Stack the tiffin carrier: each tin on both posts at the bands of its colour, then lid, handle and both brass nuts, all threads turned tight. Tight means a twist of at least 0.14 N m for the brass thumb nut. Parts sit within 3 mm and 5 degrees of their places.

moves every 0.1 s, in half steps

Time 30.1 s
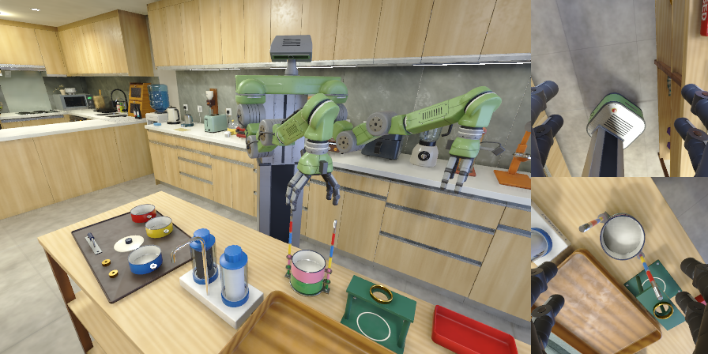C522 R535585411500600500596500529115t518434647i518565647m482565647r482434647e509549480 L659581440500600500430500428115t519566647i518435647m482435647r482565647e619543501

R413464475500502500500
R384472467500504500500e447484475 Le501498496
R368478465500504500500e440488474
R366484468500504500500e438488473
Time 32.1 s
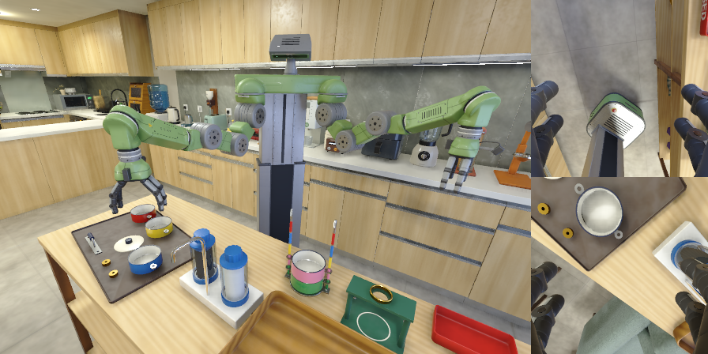C522 R403597421501600500599499512115t518434647i518565647m482565647r482434647e445553482 L659581439500600500430500428115t519566647i518435647m482435647r482565647e619542501

R429560597502506501500
R440564602502506501500
R449566606502506501500
R457568609
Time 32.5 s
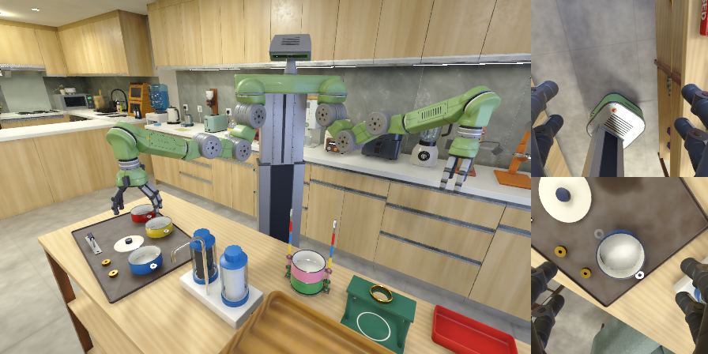C522 R391611443500600500600500508115t518434647i518565647m482565647r482434647e441566496 L659581440500600500430500428115t519566647i518435647m482435647r482565647e619542501

R465568612500504500500
R472570615500504500500
R481570617502504501500
R487570616502504501500
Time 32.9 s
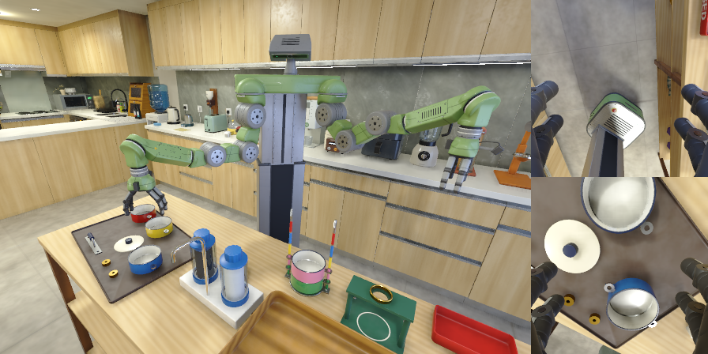C522 R385626467500600499600500505115t518434647i518565647m482565647r482434647e444580511 L659581440500600500430500428115t519566647i518435647m482435647r482565647e619543501

R492566612e524544559
R495562604501504498500e525536552
R499550585e524528542
R501538564502502501500
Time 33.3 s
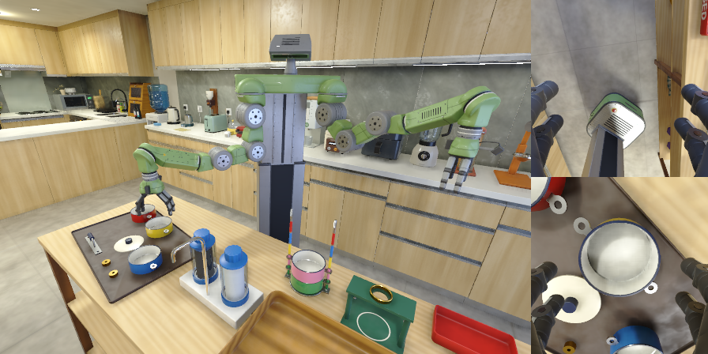C522 R384638487501600499600500503115t518434647i518565647m482565647r482434647e450589523 L659581440500600500430500428115t519566647i518435647m482435647r482565647e619543501

R499520536
hold
hold
hold
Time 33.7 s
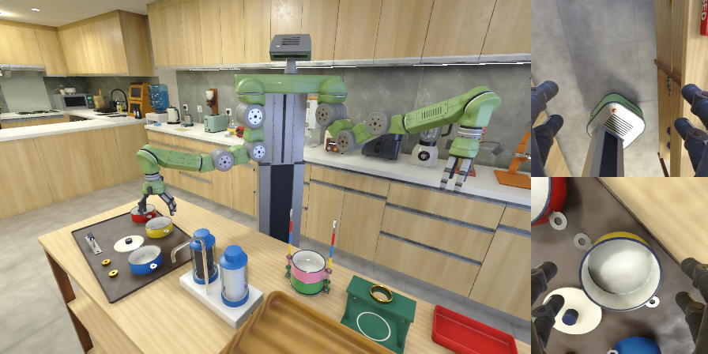C522 R384640490500600500600500503115t518434647i518565647m482565647r482434647e451590525 L659581439500600500430500428115t519566647i518435647m482435647r482565647e619543501

hold
hold
R503498502
hold
R503500502
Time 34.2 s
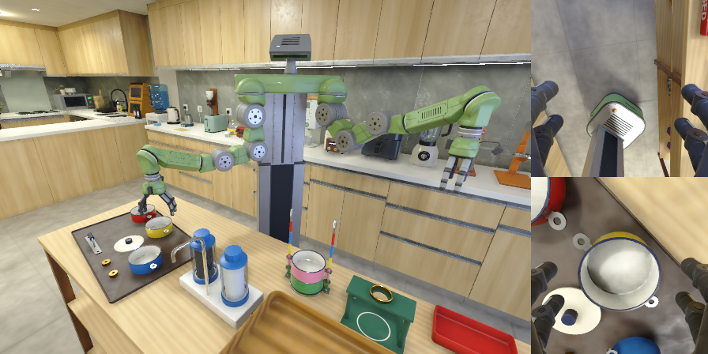C522 R384640490500600500600500503115t518434647i518565647m482565647r482434647e451590525 L659581440500600500430500428115t519566647i518435647m482435647r482565647e619543501

R502500501
hold
hold
R500516490t500502500i500499500m500499500r500501500
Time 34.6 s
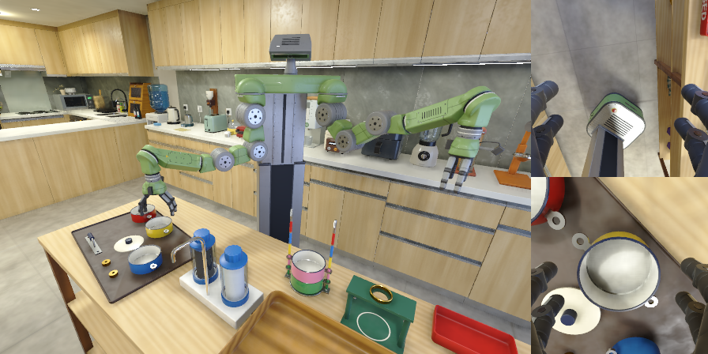C522 R384640490500600500600500503115t518434647i518565647m482565647r482434647e451590525 L659581440500600500430500428115t519566647i518435647m482435647r482565647e619543501

R500534483t500507501i500492502m500492502r500509502
R500546483t500502500i500499500m500499500r500502500
R500548490t500506501i500491501m500491501r500509501
R501546496t500497499i500503498m500503498r500497498
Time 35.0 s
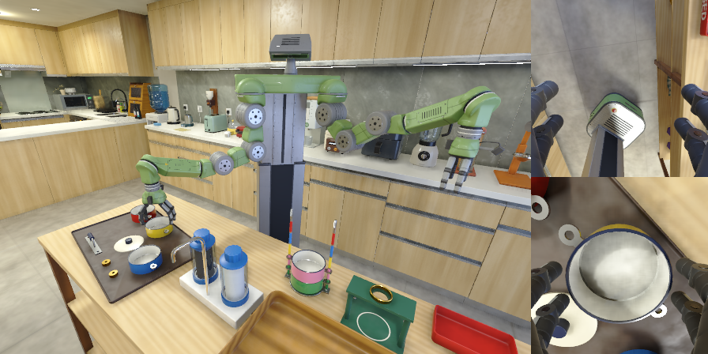C522 R384650486500600500600500503103t518440648i518559648m482559648r482441648e451594524 L659581439500600500430500428115t519566647i518435647m482435647r482565647e619543501

R501538498r500497499
R500522500r500495499
hold
Ri500501500m500501500
hold
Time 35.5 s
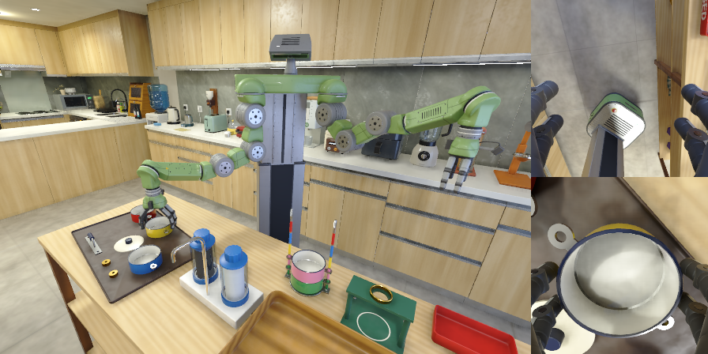C522 R384654486500600500600500503113t518436646i518564646m482564646r482436647e451597524 L659581440500600500430500428115t519566647i518435647m482435647r482565647e619543501

Rt500505500i500496500m500496500r500502500
R500500503t500511500i500490500m500490500r500508500
R500502503t500512500i500488500m500488500r500512500
Rt500501501i500496501m500497501r500503501
Rt500505502i500490502m500490502r500508502
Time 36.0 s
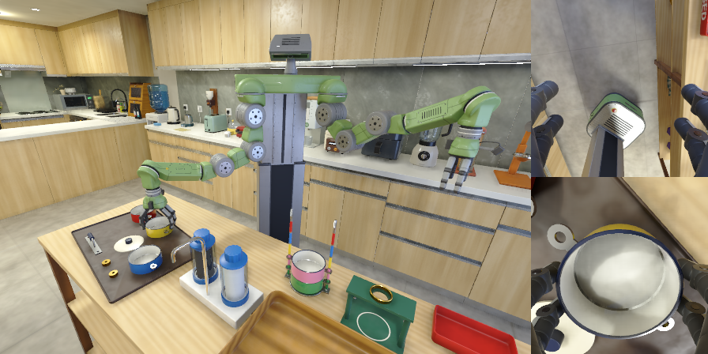C522 R384655486500600500600500503101t518442647i518558646m482558646r482442647e451597524 L659581440500600500430500428115t519566647i518435647m482435647r482565647e619543501

Rt500511502i500481502m500481502r500517502
Rt500514501i500479501m500479501r500520501
Rr500520501
R500498503
R500482503
R499458502
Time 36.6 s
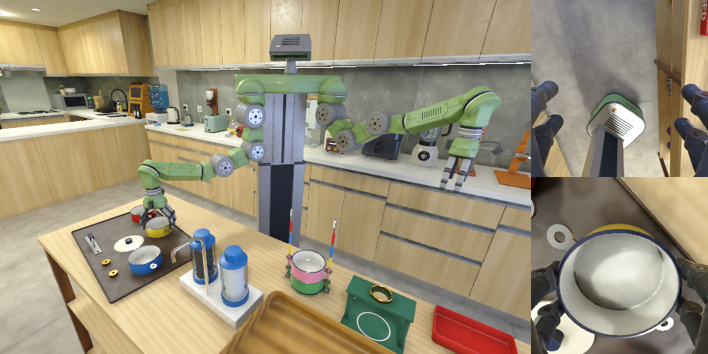C522 R384654486500600500600500503098t518443647i518556647m482556647r482443647e451597524 L659581440500600500430500428115t519566647i518435647m482435647r482565647e619543501

R500424500
R503396495
R509382474500498500500
R515378452
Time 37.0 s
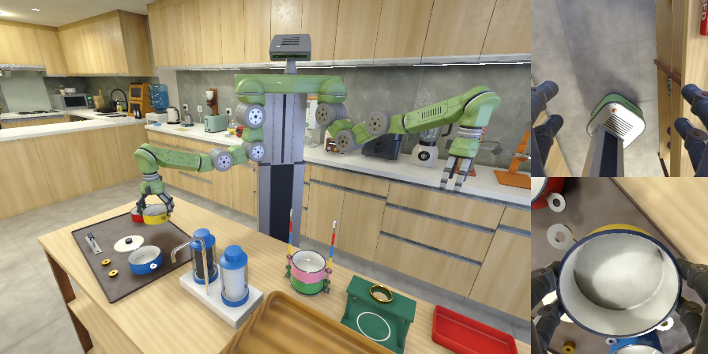C522 R385634484500600500600500503098t518443647i518556647m482556647r482443647e450588522 L659581440500600500430500428115t519566647i518435647m482435647r482565647e619543501

R524386431501496498500
R532396417
R539406407498496499500
R544414404498496499500
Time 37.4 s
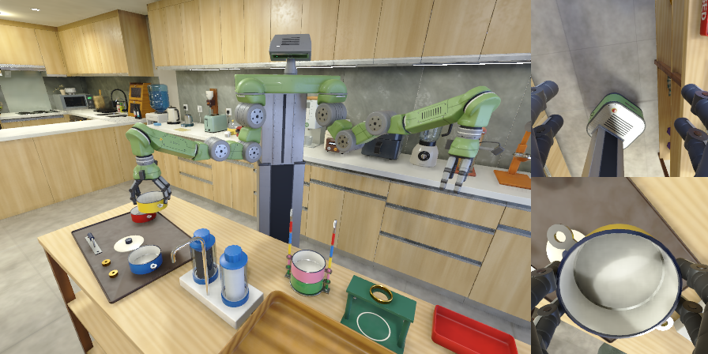C522 R391612466500600500600500506098t518443647i518556647m482556647r482443647e448573513 L659581439500600500430500428115t519566647i518435647m482435647r482565647e619543501

R551420401500494500500
R555424402500494500500
R561430401498494499500
R567434403
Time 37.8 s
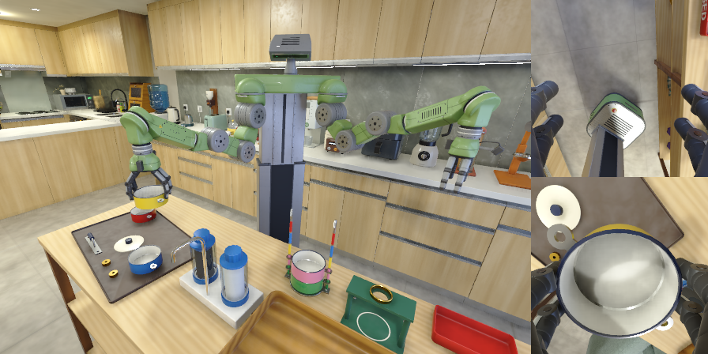C522 R403597445501600501600499510098t518443647i518556647m482556647r482443647e449560500 L659581439500600500430500428115t519566647i518435647m482435647r482565647e619543501

R571438403497496500500
R577442405497494500500
R584446410499494502500
R590450414500494500500
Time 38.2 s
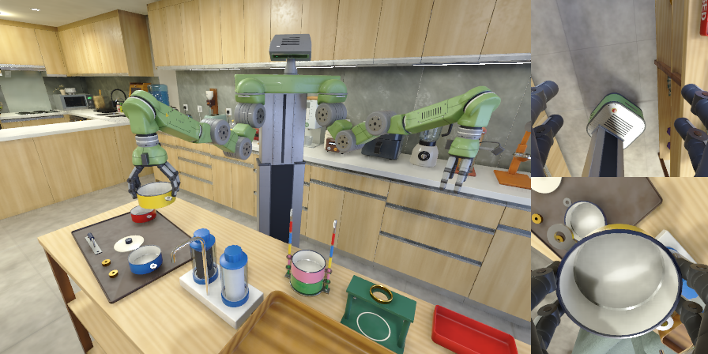C522 R419585424500600501599500513098t518443647i518556647m482556647r482443647e453549487 L659581439500600500430500428115t519566647i518435647m482435647r482565647e619543501

R598456417498494499500
R606462423497494500500
R612468432497494500500
R618472441
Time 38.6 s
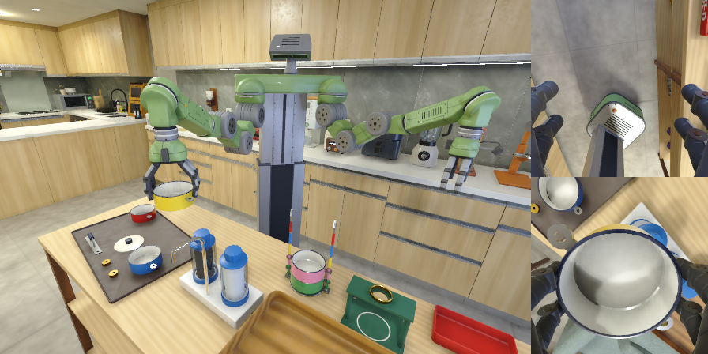C522 R441577406500600501598500518098t518443647i518556647m482556647r482443647e463541475 L659581439500600500430500428115t519566647i518435647m482435647r482565647e619543502

R622478452498494499500
R627486463498494499500
R632492473498494499500
R634498484498494499500
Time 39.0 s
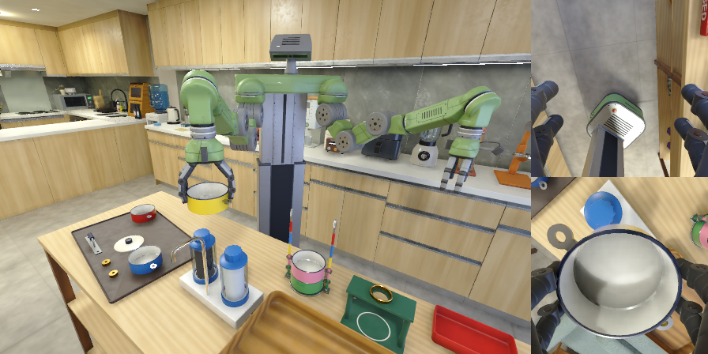C522 R468574397500600501598500521098t518443647i518556647m482556647r482443647e476538469 L659581439500600500430500428115t519566647i518435647m482435647r482565647e619543502

R636502498
R633508509498496499500
R631514519498494499500
R630518528
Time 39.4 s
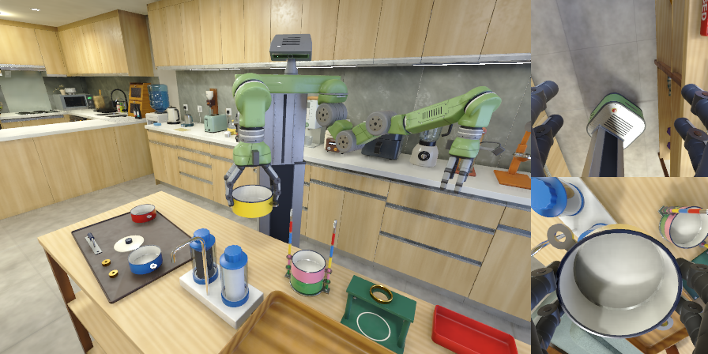C522 R497576397500600500597500525098t518443647i518556647m482556647r482443647e490541470 L659581439500600500430500428115t519566647i518435647m482435647r482565647e619542502

R628520537501496498500
R625524542501496498500
R618526547500496500500
R608526548498496499500
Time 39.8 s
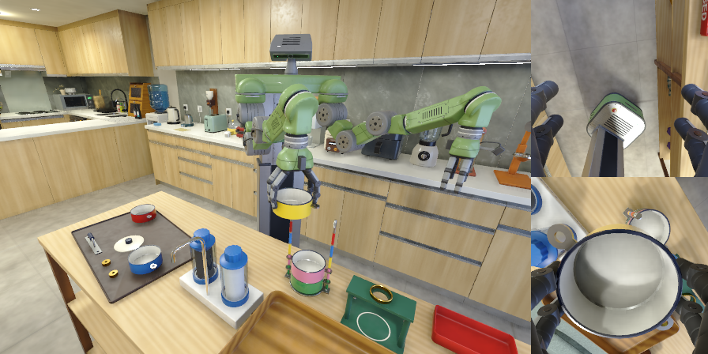C522 R524581405499600500596501527098t518443647i518556647m482556647r482443647e504546475 L659581439500600500430500428115t519566647i518435647m482435647r482565647e619542502

R585522543
R559516534501498498500
R528506520
hold
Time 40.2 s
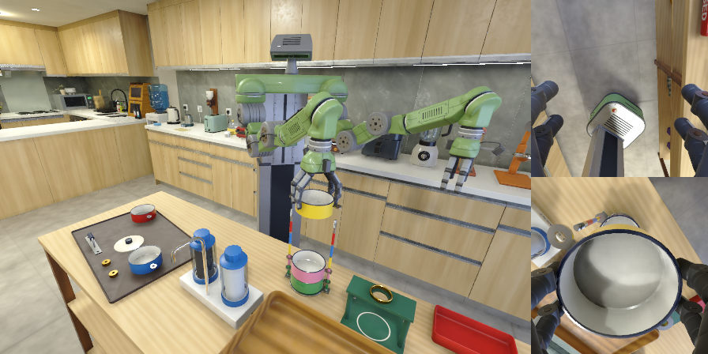C522 R538585412500600500596500529098t518443647i518556647m482556647r482443647e510550479 L659581440500600500430500428115t519566647i518435647m482435647r482565647e619542502

R496498502
hold
hold
hold
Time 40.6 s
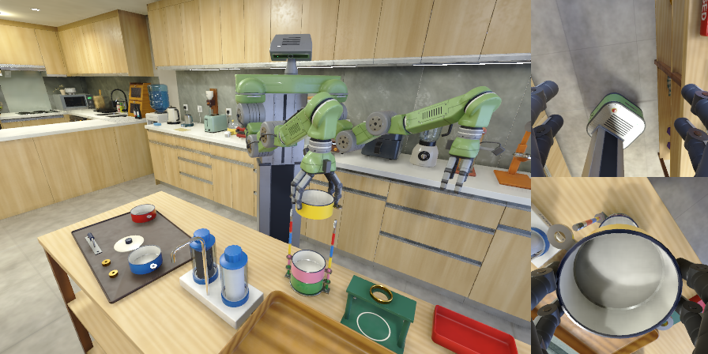C522 R538585412500600500596500529098t518443647i518556647m482556647r482443647e510550479 L659581439500600500430500428115t519566647i518435647m482435647r482565647e619542502

R497496505
R494496505
hold
hold
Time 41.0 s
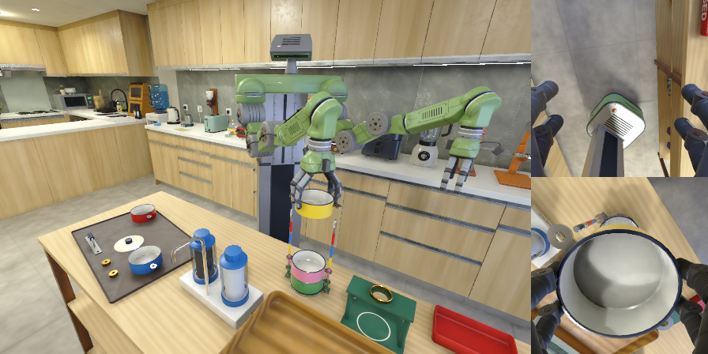C522 R538585412500600500596500529098t518443647i518556647m482556647r482443647e510550479 L659581440500600500430500428115t519566647i518435647m482435647r482565647e619542502

hold
R498520503
R498542503e499532502
R497548505e498532503
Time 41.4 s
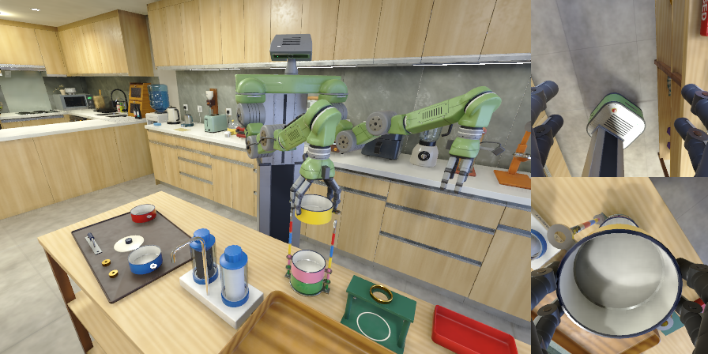C522 R538591412500600500596500529098t518443647i518556647m482556647r482443647e510554480 L659581440500600500430500428115t519566647i518435647m482435647r482565647e619543502

R496538502
R496532502
R498524503e500516500
R497514505
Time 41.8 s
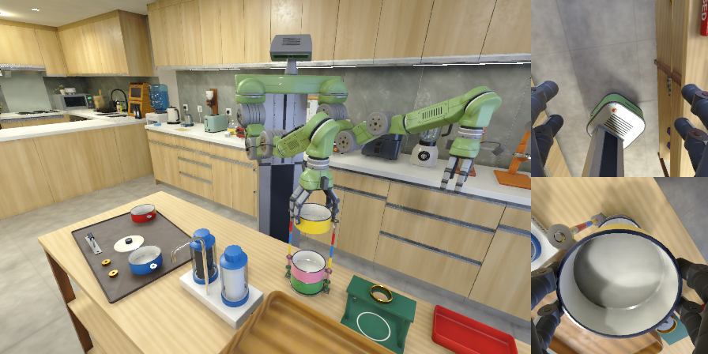C522 R538598412500600500596500529098t518443647i518556647m482556647r482443647e510559480 L659581439500600500430500428115t519566647i518435647m482435647r482565647e619542502

hold
hold
hold
R498528503
R498562503e498542503
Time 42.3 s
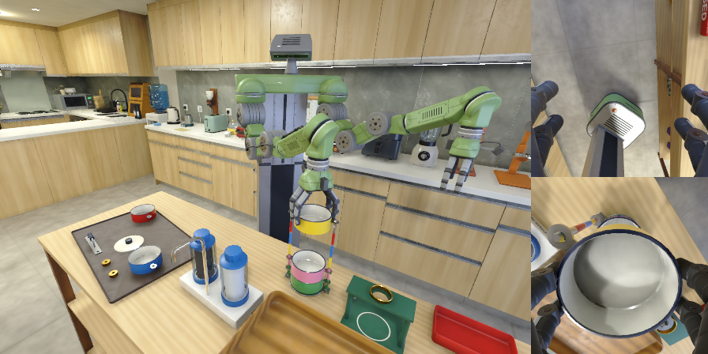C522 R538600412500600500596500529098t518443647i518556647m482556647r482443647e509561481 L659581440500600500430500428115t519566647i518435647m482435647r482565647e619542502

R496590502e497558505 Le501500496
R497600500e497568505 Le501498496
R498602503e497568505 Le501496496
R498590503e498538503 Le502508494
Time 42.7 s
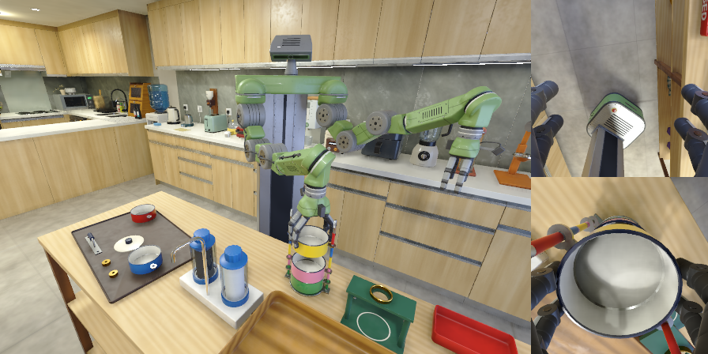C522 R538621412500600501596500529098t518443647i518556647m482556647r482443647e509574482 L659581439500600500430500428115t519566647i518435647m482435647r482565647e619542502

R498568503
R498544503
R498520503
hold
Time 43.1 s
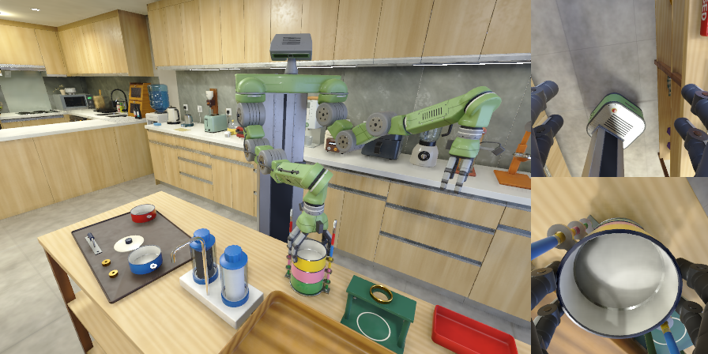C522 R538632412500600500596500529098t518443647i518556647m482556647r482443647e508579483 L659581440500600500430500428115t519566647i518435647m482435647r482565647e619543501

hold
R496498502t500510501i500485501m500485501r500515501
R496500502t500503501i500495501m500495501r500505501
Rt500499500i500501500m500501500r500499500
R498496503t500499500i500501500m500501500r500499500
R498484503t500498500i500502500m500502500r500498500
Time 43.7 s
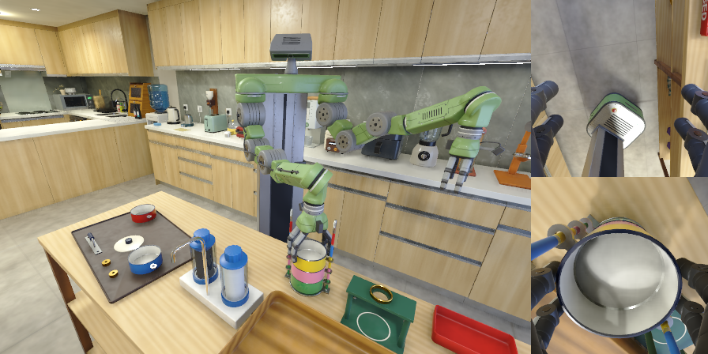C522 R538632412500600500596500529102t518441647i518558647m482558647r482441647e508579484 L659581440500600500430500428115t519566647i518435647m482435647r482565647e619543501

R499464502t500498500i500502500m500502500r500498500e503496492 Le501498496
R497434500t500494500i500506500m500506500r500494500
R498412503
R498386503
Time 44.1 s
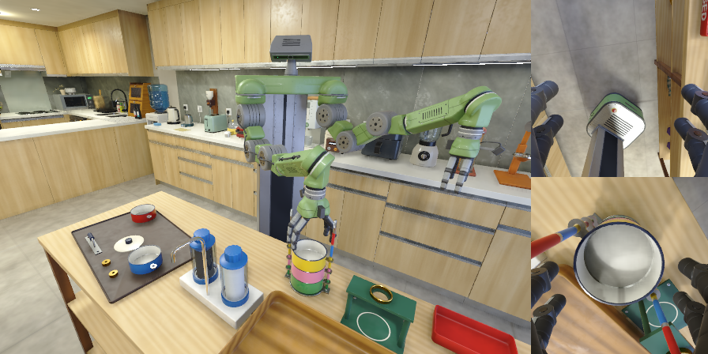C522 R538617412500600500596500529113t518435647i518564647m482563647r482435647e509574483 L659581439500600500430500428115t519566647i518435647m482435647r482565647e619543501

R498372503t500499499m500502499r500499499
R496366502i500501499
R494378501
R484404498m500501500
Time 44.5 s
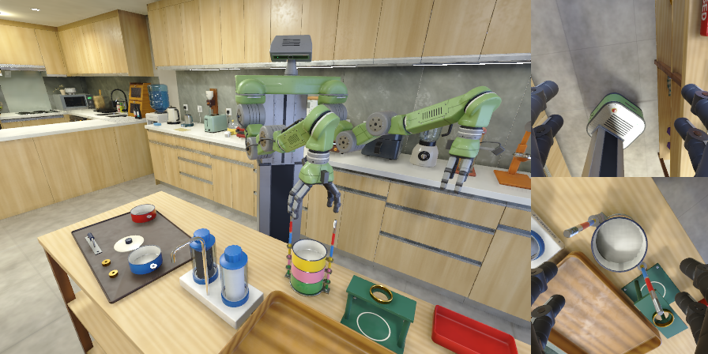C522 R538590412500600500596500529114t518435646i518565646m482565646r482435647e509555481 L659581440500600500430500428115t519566647i518435647m482435647r482565647e619543501

R466430493i500501500
R432454481500502500500
R399464473500504500500e456478476 Le501498496
R377472469500504500500
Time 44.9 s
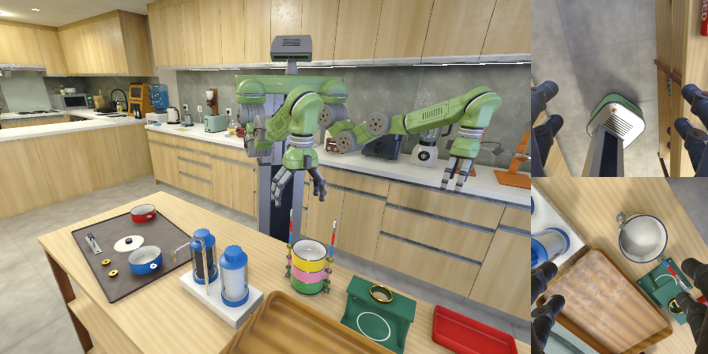C522 R522581407500600500596500527115t518435646i518566646m482565647r482435646e503545478 L659581440500600500430500428115t519566647i518435647m482435647r482565647e619543501

R368474468500504500500
R367480469500504500500
R368484472500506500500e439490472
R368488475499506502500
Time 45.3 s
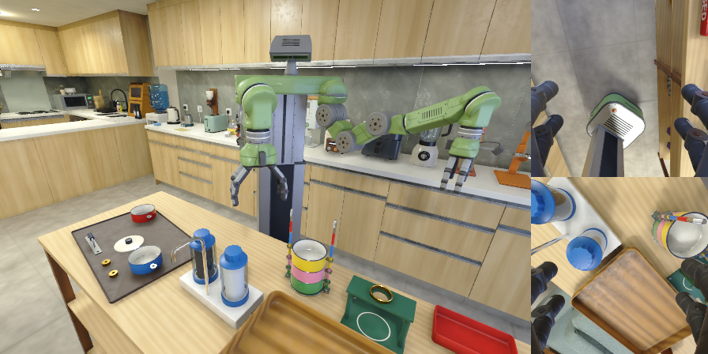C522 R494577400501600500597499524115t518435646i518566646m482565647r482435646e490541474 L659581440500600500430500428115t519566647i518435647m482435647r482565647e619543501

R366492478499506502500
R365498483499506502500
R366502486500506500500
R365508490500506500500
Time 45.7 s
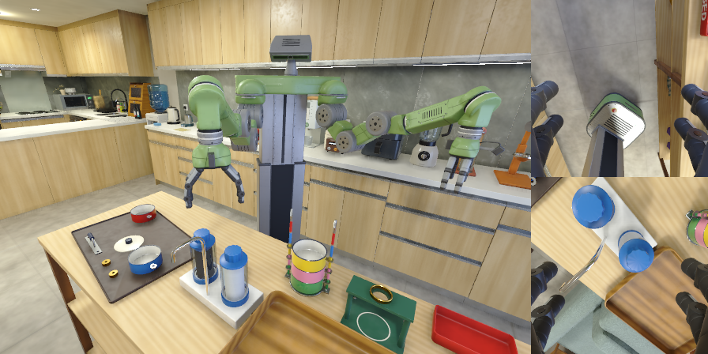C522 R465577396501600501598499520115t518435646i518566646m482565647r482435646e476539469 L659581440500600500430500428115t519566647i518435647m482435647r482565647e619543502

R365512493499506502500
R366520498497506500500
R369526505497506500500
R370536513499506502500e435508498
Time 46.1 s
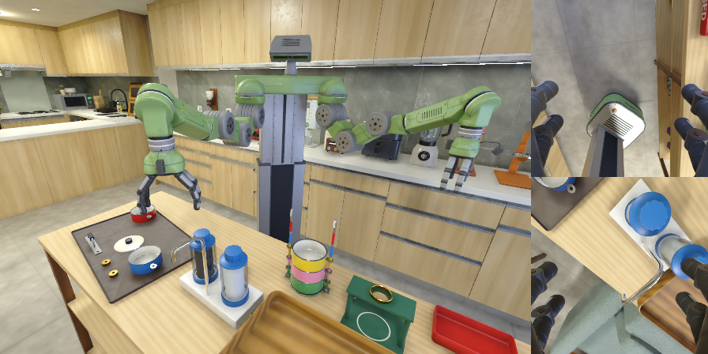C522 R437582395501600501599499515115t518434646i518566646m482565647r482435646e461540466 L659581439500600500430500428115t519566647i518435647m482435647r482565647e619543502

R376542520499506502500e438510505
R383554530499508502500e441524510
R392566538499508502500
R402574548499506502500
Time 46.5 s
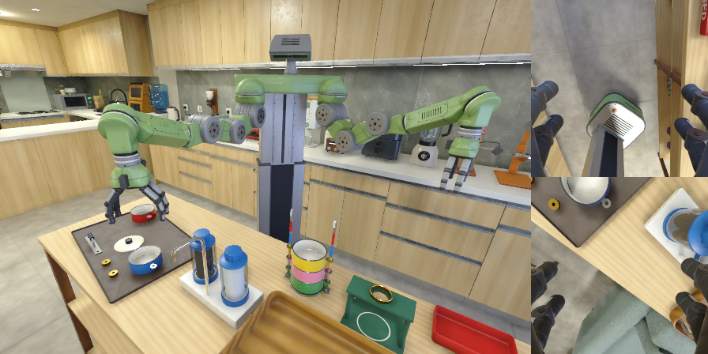C522 R412594402501600501599499510115t518434646i518566646m482565647r482435646e447544469 L659581440500600500430500428115t519566647i518435647m482435647r482565647e619543502

R412582558499506502500
R428590567499506502500
R441594573499506502500
R458600580
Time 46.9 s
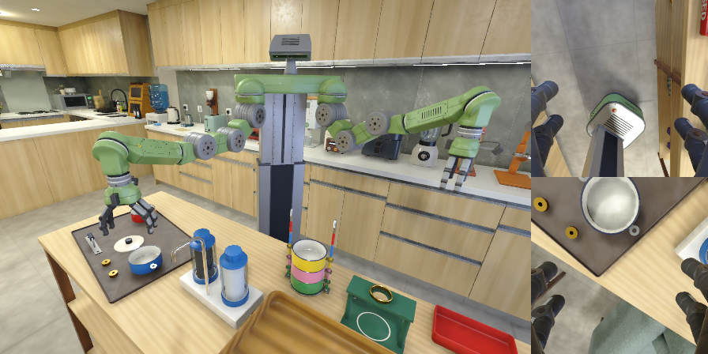C522 R396614416501600500600499506115t518434646i518566646m482565647r482435646e440562477 L659581439500600500430500428115t519566647i518435647m482435647r482565647e619543501

R470600584500504500500
R483598583500504500500
R490592579500504500500
R497576567
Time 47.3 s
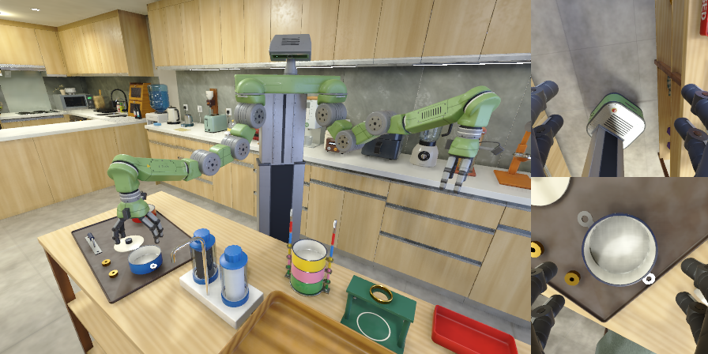C522 R393635432501600500600499504115t518434646i518566646m482565647r482435646e441582490 L659581440500600500430500428115t519566647i518435647m482435647r482565647e619543501

R500554549502502501500
R501526526
hold
R502498501
